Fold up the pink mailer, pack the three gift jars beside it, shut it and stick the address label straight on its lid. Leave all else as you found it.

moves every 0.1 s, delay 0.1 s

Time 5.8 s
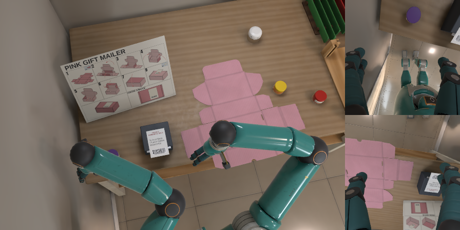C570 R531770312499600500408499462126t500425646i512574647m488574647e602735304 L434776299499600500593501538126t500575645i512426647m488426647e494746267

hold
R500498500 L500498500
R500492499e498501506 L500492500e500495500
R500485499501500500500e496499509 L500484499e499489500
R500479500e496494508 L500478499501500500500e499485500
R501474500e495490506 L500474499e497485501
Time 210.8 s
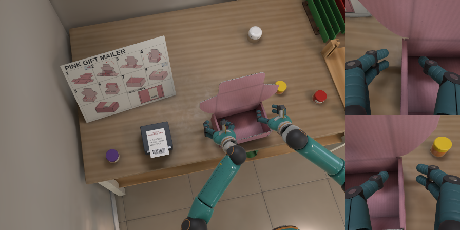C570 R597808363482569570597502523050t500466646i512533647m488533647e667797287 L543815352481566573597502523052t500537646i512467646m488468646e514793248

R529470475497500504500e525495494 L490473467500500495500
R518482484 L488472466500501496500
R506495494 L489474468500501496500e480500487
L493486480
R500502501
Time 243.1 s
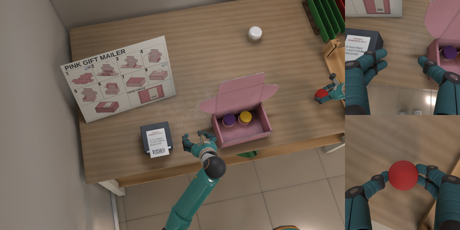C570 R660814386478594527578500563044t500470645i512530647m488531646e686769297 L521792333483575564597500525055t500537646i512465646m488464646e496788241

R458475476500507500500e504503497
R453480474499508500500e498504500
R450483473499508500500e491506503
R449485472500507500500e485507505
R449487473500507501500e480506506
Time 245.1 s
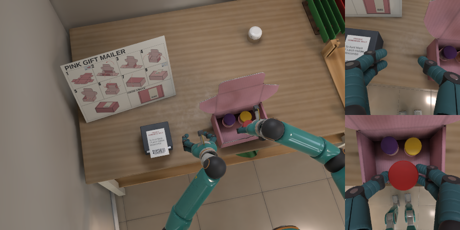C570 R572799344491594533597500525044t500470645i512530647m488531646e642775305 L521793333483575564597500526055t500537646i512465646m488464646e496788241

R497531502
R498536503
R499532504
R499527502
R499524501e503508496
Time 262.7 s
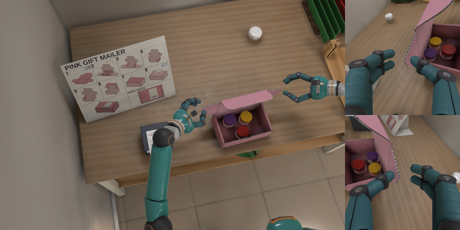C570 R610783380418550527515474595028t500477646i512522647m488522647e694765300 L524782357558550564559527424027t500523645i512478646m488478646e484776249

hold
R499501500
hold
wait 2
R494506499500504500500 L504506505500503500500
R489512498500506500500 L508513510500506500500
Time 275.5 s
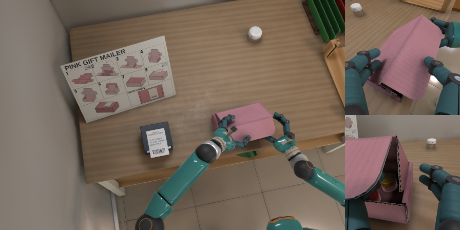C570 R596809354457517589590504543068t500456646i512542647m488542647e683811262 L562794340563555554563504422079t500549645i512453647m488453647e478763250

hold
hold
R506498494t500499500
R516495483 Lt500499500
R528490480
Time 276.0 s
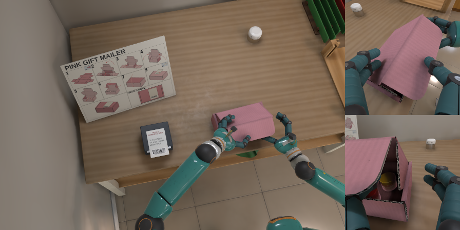C570 R597808352457517589590504543079t500451646i512547647m488547647e683811261 L562794341564555554563504422079t500549645i512453647m488453647e478763250

R537483485e539481487
R536479497498496497500e545466506
R525478512493490491500e544451531 Lm500501500
R512478522490486487500e536438549
R501479525488484486500e526424558
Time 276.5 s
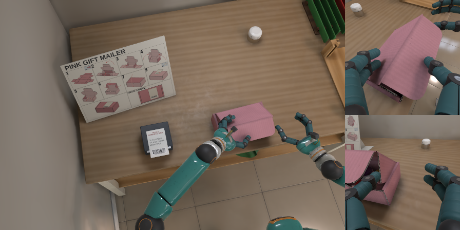C570 R613798350451527583586500551079t500451646i512547647m488547647e704797262 L563794340564555554563504422079t500548645i512453647m488452647e478763250

R496482525488483486500e516417555
R497484525488484486500
R495486526488486487500
R487490529489486488500e478466536
R475498529490486489500 Lm500502500
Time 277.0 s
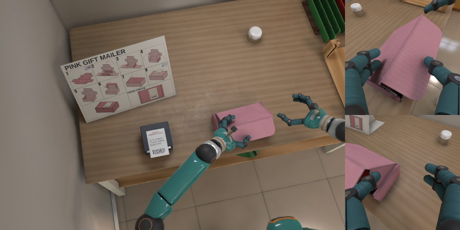C570 R611789364441556559567493574079t500451646i512548647m488547647e710756289 L562794340563555555563504422079t500548645i512453647m488452647e478763250

R464508523493488492500
R458514520496490495500
R458517519497492496500 Lt500500501
R458517520498493496500
R458517520498493495500
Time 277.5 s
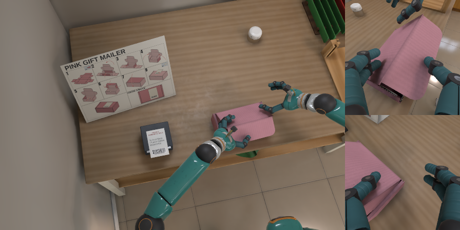C570 R591795376439568540550495586079t500451646i512548647m488547647e688760306 L562794341563555554563504422079t500548646i512453647m488453646e478763250

R458517521498493495500
R457517521497493496500
R464515518498494497500 Lt500500499
R479508510499497498500
hold
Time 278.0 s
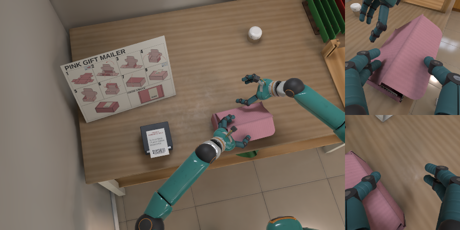C570 R570804387439574528538496592079t500451646i512548647m488547647e659763316 L562794341564555554563504422079t500549646i512453647m488453647e478763250

hold
hold
hold
R501509500
R501518499
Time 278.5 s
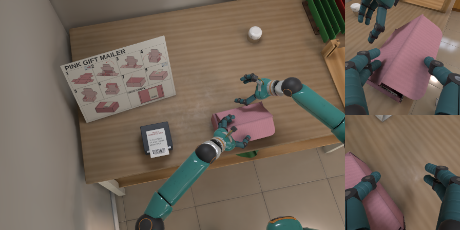C570 R570804387440574529539496592079t500451646i512548647m488547647e657763316 L562794341564555554563504422079t500549645i512453647m488453647e478763250

R502519496
R502513493
R503507491
R503504490
R502501494
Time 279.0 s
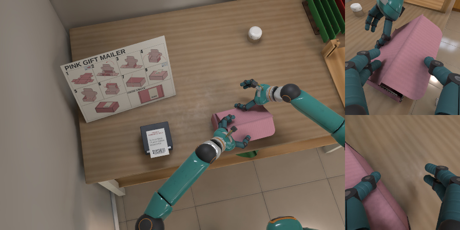C570 R571812384440574529539496592079t500452646i512548647m488547647e659767315 L562794340564555554563504422079t500549645i512453647m488453647e478763250

R501501497
hold
Rt500496500
L500501501501499501500t500495500i500504500
L498506502507497505500t500488500i500512500
Rt500495500 L498510504514496508500
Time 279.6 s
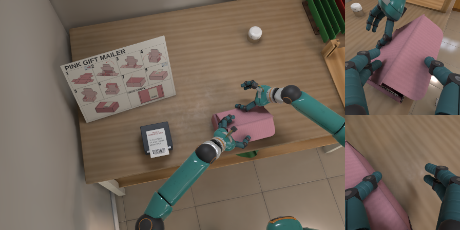C570 R571812383440574529539496592077t500453646i512548647m488547647e660767314 L562794341563555555563505423078t500549645i512453647m488454647e478763250

Rt500495499 L498511504518494510500t500489500i500511500
Rt500495499 L499509505519491510500t500496500i500505500
Rt500494499 L499508506519489509500t500499500i500501500m500502500
L499508506519488508500t500496500i500502500m500505500
L500512501519488507500
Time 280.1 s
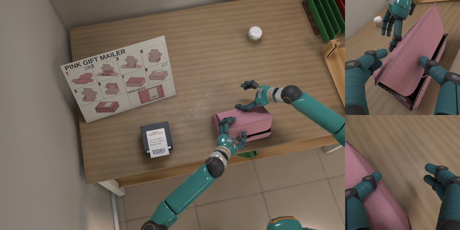C570 R571812383440574529539496592078t500452645i512548647m488547647e660767314 L562798343546543578569538438062t500539645i512466647m488454647e482778244

Rt500494500 L501516496518490507500t500494500i500504500m500506500
L501518492513494505500t500494499i500505499m500505500e521537476
Rt500494500 L501518491507497503500i500505499m500507499e512522481
L501513494t500494499i500505499m500509499e507513488
Lm500510499e504506495
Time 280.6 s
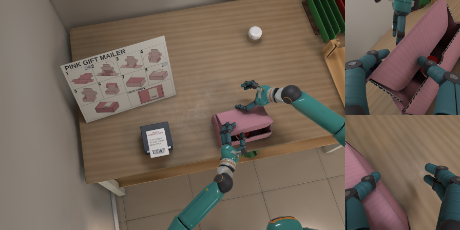C570 R571812383440574529539496592080t500450645i512548647m488547647e661767314 L562805341532524592571558460055t500535645i512470646m488457647e493800232

L499503499t500494499i500503499m500511499
Lt500493499i500504499m500512499
L499502500498500499500t500495499i500503499m500509499
Rt500497500 L500498499491502495500t500499500i500501500m500503500
L502493498484504491500t500502500i500498500m500498500
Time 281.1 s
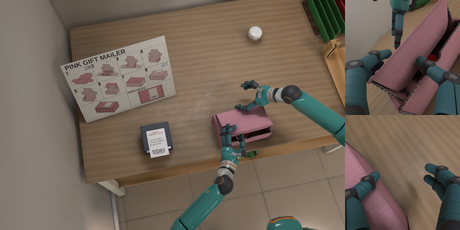C570 R571812383440574529539496592081t500450646i512548647m488547647e661767314 L562806341532524592571558460051t500533645i512473645m488458646e493800232

L503491498480505489500t500503500i500496500m500497500
Rt500498499 L504490498480506488500i500497501m500499500
L505490498480506488500
L504491498480506489500m500503500
Rt500499500 L504491498480506489500m500504500
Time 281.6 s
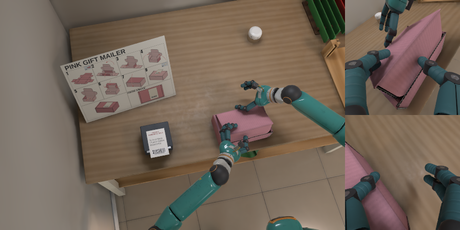C570 R571812383440574529539496592081t500450645i512548647m488547647e661767314 L564802339546545576574528439058t500536645i512471646m488452646e483783242

L503492497481506489500m500505500
L504498496485505491500m500506500
Rt500501501 L504506495489503494500m500507500
Rt500502501 L503513495e500499501
Rt500502500 L502515496m500507501e501504498
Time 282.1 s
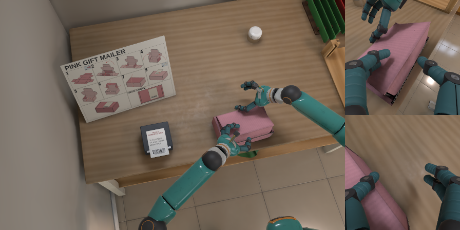C570 R571812382440574529539496592082t500449645i512548647m488547647e661768314 L566800337560557556570496429058t500536645i512471646m488452646e480771248

L502516497m500507501e502507497
L502514497m500507501
L501510498
hold
hold
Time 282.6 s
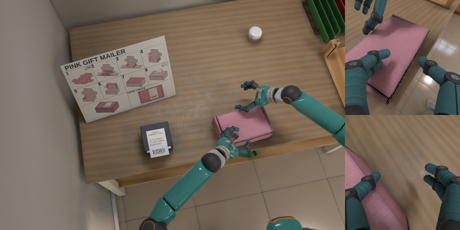C570 R571812382440574529539496592080t500451645i512548647m488547647e661767314 L566806336561557555570495428056t500536645i512471646m488456647e480773247

Lm500504500
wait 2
L501504499m500503499
L501506499
L501507500m500502499
L500507500m500501500
hold
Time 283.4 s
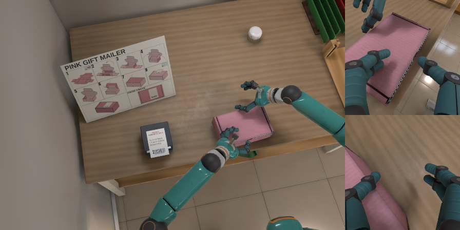C570 R571812382440574529539496592080t500451645i512548647m488547647e661767314 L566808336561557555570495428055t500536645i512471646m488458646e480773247

Lm500500501
Lm500499501
hold
Lm500498500
hold
R500498501 L501500500m500497500
R499485504500499500500 L502488499499496500500
R502473506e502484505 L500476497499491500500m500497500
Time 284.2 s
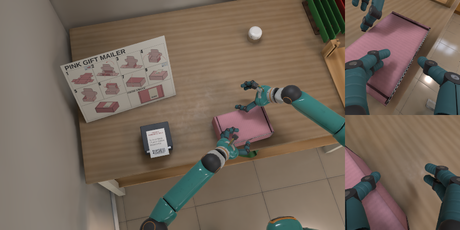C570 R571811383440574529539496592080t500451645i512548647m488547647e660767314 L567808335560557555570495429056t500536645i512471646m488456646e480774247

R518473497501505502500 L486477494499485501500t500502501i500493500m500501500
R536483485502512503500 L472487491498479502500m500504500
R545488478502516504500 L465491491498476503500m500506500
R546489477502517505500 L464492491498475503500m500507500
R545491477502517505500 L463493492498475503500i500498500e495504490
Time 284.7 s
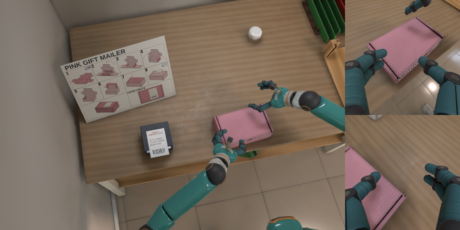C570 R586799377443570542555495584080t500451645i512548647m488547647e678762311 L554799332536561571590496457059t500538645i512464646m488459646e477775242

R545491477501517505500 L463493492499475503500e496501494
R545490477501518505500 L463492492499475503500
R545491478501517504500 L467494492498478502500
R545490478502517504500 L479496495498486502500
R542491479502516504500
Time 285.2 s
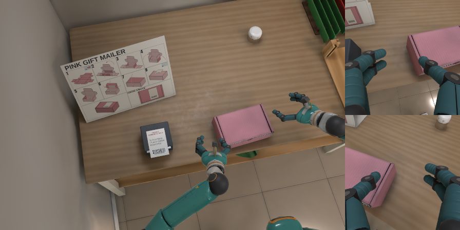C570 R612794365454564561579498561080t500451645i512548647m488547647e703758296 L534795328501564577600499499058t500538645i512463646m488463647e476777238

R526495487501510503500 L500500500500499500500
hold
hold
hold
hold
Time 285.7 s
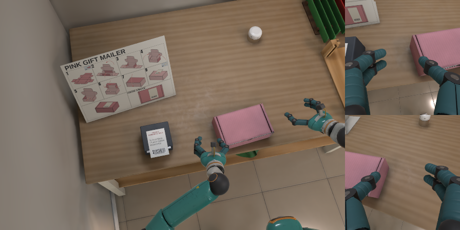C570 R621792361459561568586500551080t500451645i512548647m488547647e711754287 L533795328499564577600499501058t500538645i512463646m488463647e476777239

hold
hold
L501501500
hold
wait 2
L491501494501503509500t500492500i500508500m500508500
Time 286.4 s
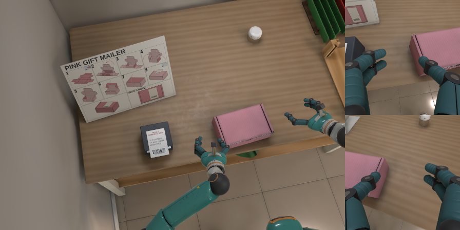C570 R621792361459562568586500551080t500451645i512548647m488547647e711755288 L534795328499564577600500501058t500538645i512463646m488463647e476777239

L482502488502507518500t500488500i500512500m500512500
L479502486502509521500t500488500i500512500m500512500e482484485
L479502486502508521500i500507500e483483484
L479501486503508521500t500496499m500503499e484485482
L479502486503508521500t500497500i500502500m500503500
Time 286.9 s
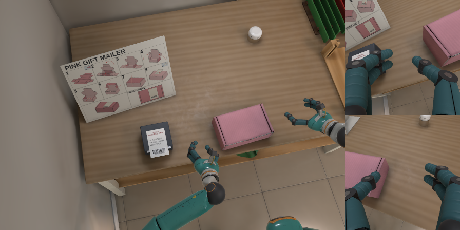C570 R621791361459561568586500552080t500451645i512548647m488547647e711754288 L524795322489558580594532489034t500526646i512475646m488475647e469771233

L479503486502508521500t500497500
L479502486502508521500t500493498i500505499m500505499
L479502485503508521500t500499500i500500501m500501500
L479503485503508521500t500495499i500504499m500504499
L479502486502508520500t500502501i500501501m500501501e489484477
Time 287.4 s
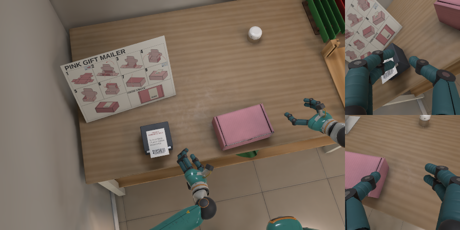C570 R621792361459562567586500552080t500451645i512548647m488547647e711755288 L512796314481547586571567479026t500521645i512478646m488478646e462765221

L478502486502509521500t500497500i500503500m500502500e489482476
L478502486503509521500t500503501i500500501m500500501e491484475
L479503486503508520500
L479502486503508521500m500499500
L478503486502508521500
